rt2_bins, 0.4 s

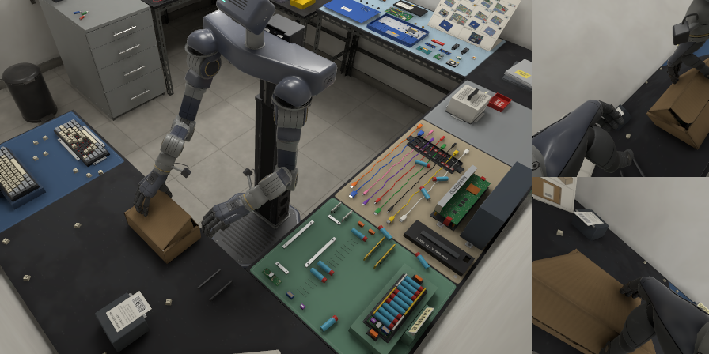R 502 -41 886, 4 0 -100, 100 -2 4, 96, tips 15 -13 122, 21 99 126, 4 102 126, -13 106 122, -28 104 102. L 464 233 972, 38 -18 -91, -82 38 -42, 47, tips 14 -16 124, 21 -78 125, 4 -78 125, -12 -79 121, -27 -80 109. Base. Camera 937 832 2075, -51 -42 -75, -67 75 3

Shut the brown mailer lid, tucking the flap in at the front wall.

0 128 128 128 128 128 128 33 128 129 128 128 128 128 128 139 129 128 128 128 128 128 128 128 128 128 128 128 128 130 128 128 128 128 128 128 128 128 128 128 128 128 128 128 128 128 128 128
